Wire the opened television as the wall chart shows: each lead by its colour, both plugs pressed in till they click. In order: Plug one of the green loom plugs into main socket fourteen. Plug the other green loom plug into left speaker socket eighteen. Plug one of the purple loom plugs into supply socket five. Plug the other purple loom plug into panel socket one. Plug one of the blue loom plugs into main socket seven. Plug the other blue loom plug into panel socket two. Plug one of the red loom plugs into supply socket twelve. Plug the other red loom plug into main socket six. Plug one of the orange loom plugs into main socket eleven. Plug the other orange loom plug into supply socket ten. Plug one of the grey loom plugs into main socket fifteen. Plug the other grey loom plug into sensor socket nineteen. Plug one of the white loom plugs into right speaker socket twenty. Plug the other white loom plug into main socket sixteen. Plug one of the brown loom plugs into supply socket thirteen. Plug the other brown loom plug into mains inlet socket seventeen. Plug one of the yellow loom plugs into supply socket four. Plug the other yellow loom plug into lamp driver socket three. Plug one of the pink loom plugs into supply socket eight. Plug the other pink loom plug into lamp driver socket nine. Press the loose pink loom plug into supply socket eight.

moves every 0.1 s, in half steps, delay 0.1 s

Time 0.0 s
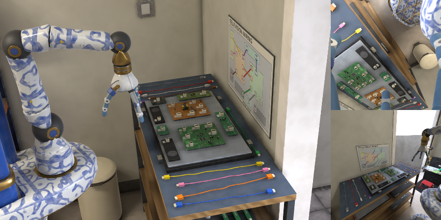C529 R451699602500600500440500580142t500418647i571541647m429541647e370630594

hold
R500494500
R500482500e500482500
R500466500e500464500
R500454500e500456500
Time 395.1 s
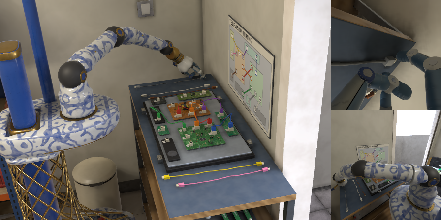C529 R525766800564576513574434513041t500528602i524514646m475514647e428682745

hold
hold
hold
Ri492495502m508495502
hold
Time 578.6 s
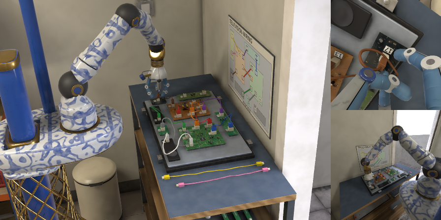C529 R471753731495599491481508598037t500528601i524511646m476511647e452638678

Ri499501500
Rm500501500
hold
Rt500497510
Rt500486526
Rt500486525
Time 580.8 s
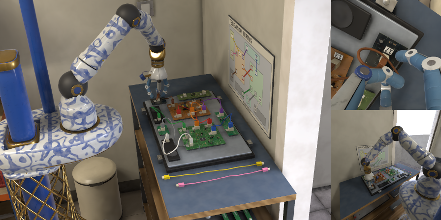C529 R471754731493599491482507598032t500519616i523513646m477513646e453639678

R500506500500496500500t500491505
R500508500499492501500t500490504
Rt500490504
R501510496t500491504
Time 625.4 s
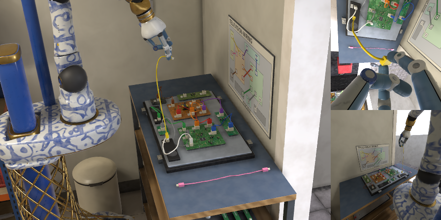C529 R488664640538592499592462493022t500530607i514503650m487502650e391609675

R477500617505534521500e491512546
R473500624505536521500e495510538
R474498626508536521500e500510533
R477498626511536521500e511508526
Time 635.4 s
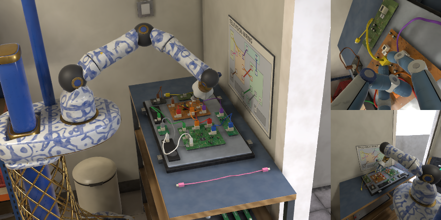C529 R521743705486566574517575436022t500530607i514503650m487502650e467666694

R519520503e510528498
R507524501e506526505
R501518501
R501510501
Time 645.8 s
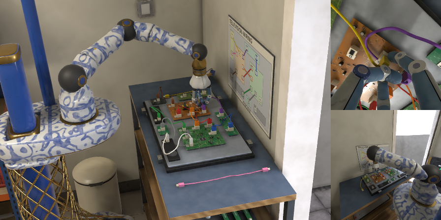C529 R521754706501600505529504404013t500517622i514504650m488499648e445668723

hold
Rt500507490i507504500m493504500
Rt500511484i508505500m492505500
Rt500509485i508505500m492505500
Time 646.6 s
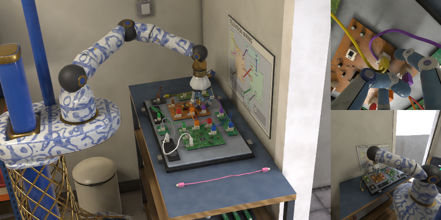C529 R521755706501600505529505404035t500528604i524511649m479506647e445668723

Rt500500496i499501498m498505500
Rm499503500
Ri500501499
Rm499502500
Rt500500501
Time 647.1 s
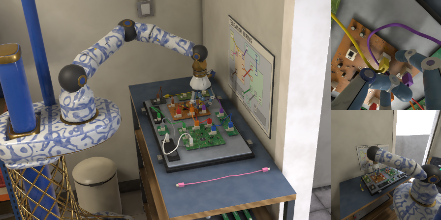C529 R521755706501600505529505404037t500528600i523513647m478511646e446668723

Rt500500502m499502500
hold
R501496496t500501502
R502488491
R505478483t500500501
R505466477
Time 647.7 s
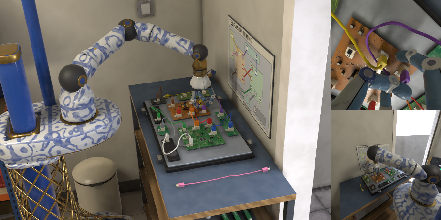C529 R522753705501600505529505404038t500529602i523513647m478513646e446668723

R506446476
R506426478
R504412484
R504402490
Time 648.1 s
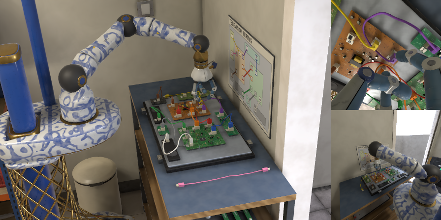C529 R523739700501600505529505405038t500528603i523513647m477513646e446662720

R504396493
R503396494
R501410496
R500426497
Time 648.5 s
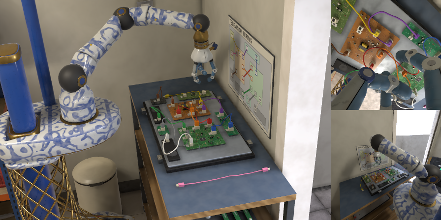C529 R524715698501600505530505405038t500528603i523513647m477513646e444651714

R500448497
R500468497
R500486500
R500496500
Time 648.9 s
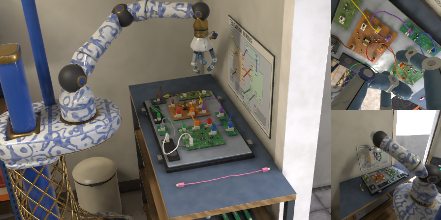C529 R524707698501600505530505405038t500528603i523513647m477513646e444648712

hold
hold
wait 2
R501500501
R500500503
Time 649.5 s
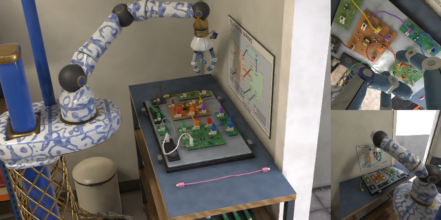C529 R524706698501600505530505405038t500528603i523513647m477513646e444648712

hold
hold
hold
hold
R500498500499496499500
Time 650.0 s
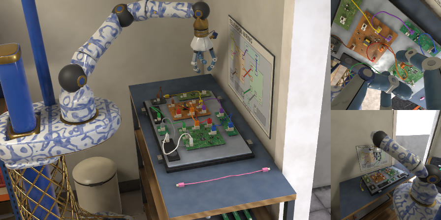C529 R524706698501600505530505405038t500528603i523513647m477513646e444648712

R499494501497490497500
R496490504497484494500
R495486506495478493500
R493480507494470492500
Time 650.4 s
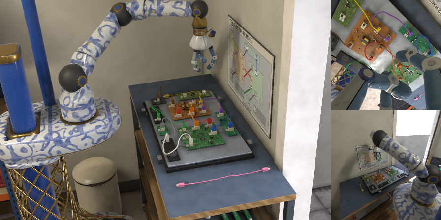C529 R523705699504600503541501409038t500528603i523513647m477513646e441647713

R493478507493464490500e473476503
R491474510490458491500
R488470510488452489500
R488468510484444488500
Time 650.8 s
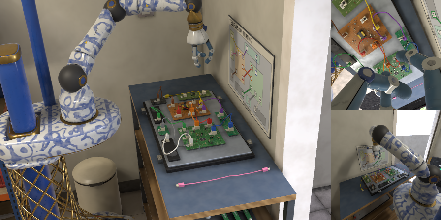C529 R522700701511599499564493423038t500528603i523513647m477513646e436643714

R486466509482440487500
R482466511481434488500
R481464509477428490500
R481462509474424490500
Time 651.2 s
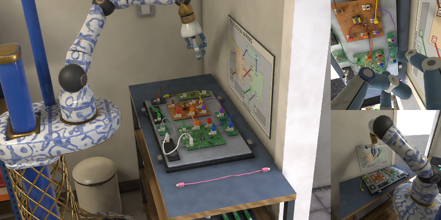C529 R518691703524597493593475472038t500528603i523513647m477513646e422634715

R481462509471420490500e442470493
R479464508468416490500e440470488
R476466508464412492500e440468480
R476464508460406490500e436464472
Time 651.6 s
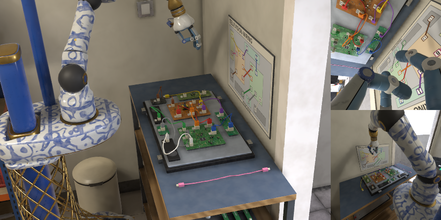C529 R514684705536593491590468531038t500528603i523513647m477513646e412629713

R476448502460410485500e432458456
R478424488471430479500e429450435
R484408464495464476500e440450415
R493414442513492480500e457456401
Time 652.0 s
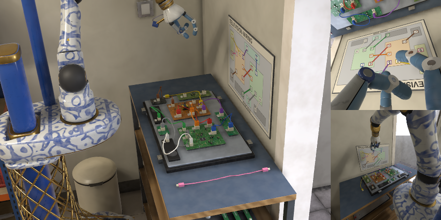C529 R510670704554584496551472581038t500528603i523513647m477513646e397619702

R504440430522504485500e478462396
R514472434525504493500e498470395
R520494464527496500500e520478401
R522504512529482504500e536486411
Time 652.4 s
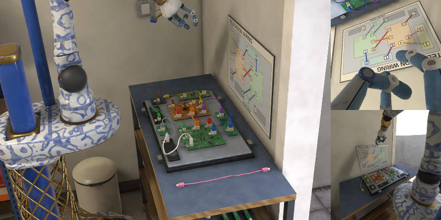C529 R511658691561579510547454575038t500528603i523513647m477513646e392610679

R520506559530468509500e552494426
R518512584529460510500e565502441
R517520594526460510500e575510457
R513532601523460510500e581516477
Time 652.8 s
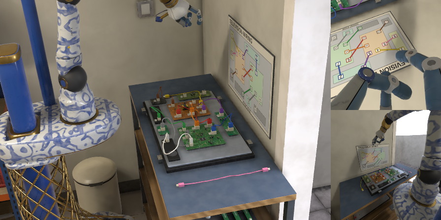C529 R515662708547577544531440574038t500528603i523513647m477513646e408609660

R510540601520462510500e582520494
R505550605517462511500e584524509
R499558608515464511500e579528523
R492564609512466511500e572530536
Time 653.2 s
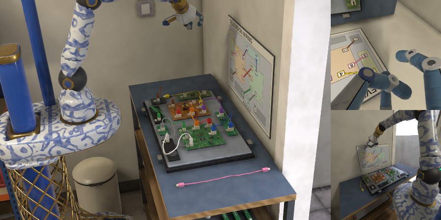C529 R516671728527574561517434573038t500528603i523513647m477513646e421613660

R485568608509468508500e564532548
R479570603506470505500e553534554
R472568596503472506500e542534558
R467566592502474504500e534534561
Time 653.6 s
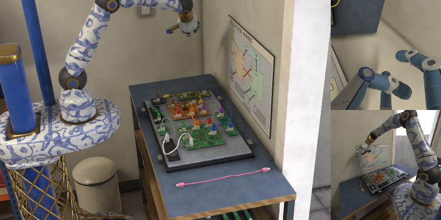C529 R512687752507573568505431572038t500528603i523513647m477513646e436620671

R465564585501476501500e525532561
R462562574500478500500e518530557
R462556565499480501500e511528553
R463552558497482500500e507528552
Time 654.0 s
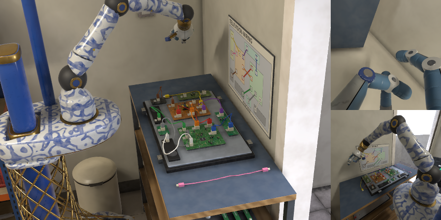C529 R502703771491573568491432572038t500528603i523513647m477513646e443630687

R467544551499486499500e502524545
R471536541499488499500e499520537
R477528531499490499500e500514530
R481522523499492499500e498510523
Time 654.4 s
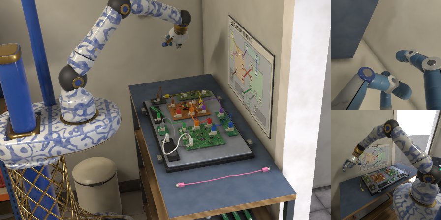C529 R496712781485574565484433572038t500528603i523513647m477513646e444634696

R486514515e498506514
R493506507500498500500e499504507
hold
hold
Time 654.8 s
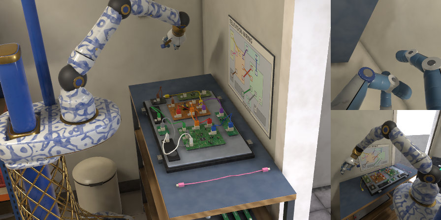C529 R494714783483574565482433572038t500528603i523513647m477513646e443635698

hold
hold
R499508499
R499518499
R501532499
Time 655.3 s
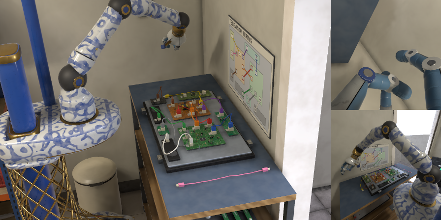C529 R493716783483574565482433572038t500528603i523513647m477513646e444636698

R501544499
R499558499
R499568499
R497574497
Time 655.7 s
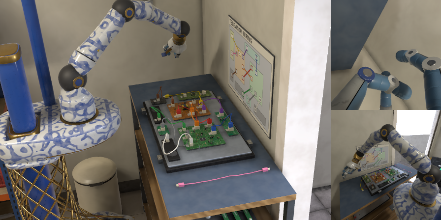C529 R493728782483574565482433572038t500528603i523513647m477513646e448641699

R497574497
R499572499e520534510
R499570499503502500500e520536510
R499564499
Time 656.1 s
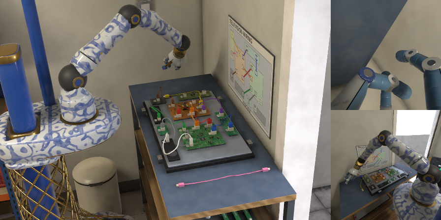C529 R493743782483574565482433572038t500528603i523513647m477513646e452646701

R499550499500500500500
R499534499
R499522499
R500510497
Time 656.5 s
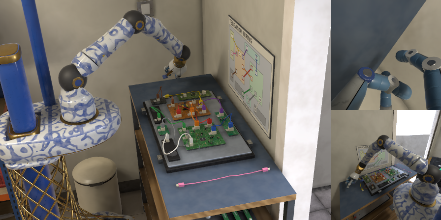C529 R493753782483574565482433572038t500528603i523513647m477513646e455653702

hold
hold
hold
R501494496
R502484491
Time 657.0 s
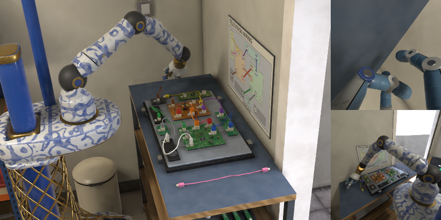C529 R493754782483574565482433572038t500528603i523513647m477513646e456653702

R504464484499498499500
R503446479499494499500
R503432479497490497500
R503428481496486496500
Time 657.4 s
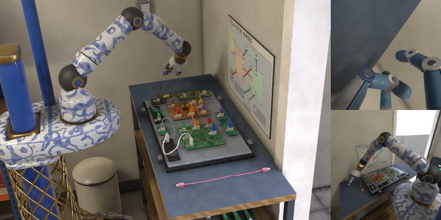C529 R494744778482575564479433572038t500528603i523513647m477513646e454648700

R500444489494486495500
R498464496494488497500
R500482500
R501494499
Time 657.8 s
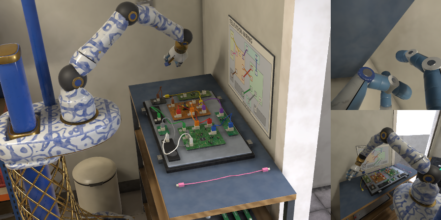C529 R494734776479577560471437572038t500528603i523513647m477513646e450642698

hold
hold
B500501500
B500507500
B500517500
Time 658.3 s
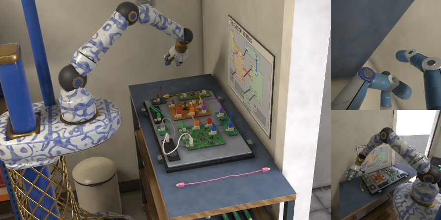C529 R494733776479577560471437572038t500528603i523513647m477513646e450642698

B500525500
B500525501
B500517501
hold
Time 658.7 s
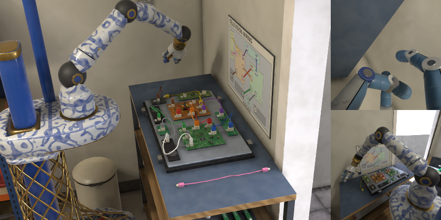C529 R491734786479577560471437572038t500528603i523513647m477513646e448642709

hold
hold
hold
hold
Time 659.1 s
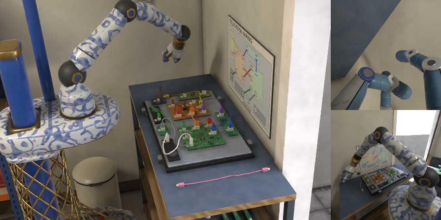C529 R491733787479577560471437572038t500528603i523513647m477513646e448642709

hold
hold
hold
R500500494499492499500
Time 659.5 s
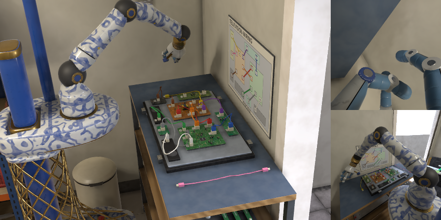C529 R491733787479577560471437572038t500528603i523513647m477513646e448642709

R498500487496484496500
R495502479493470493500
R493502469490454491500
R492506458487444491500
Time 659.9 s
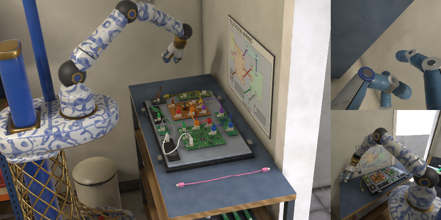C529 R490734783472581552456441568038t500528603i523513647m477513646e448644710

R491508451487434493500
R489512450491430498500
R489516450493432502500
R488520448495434506500
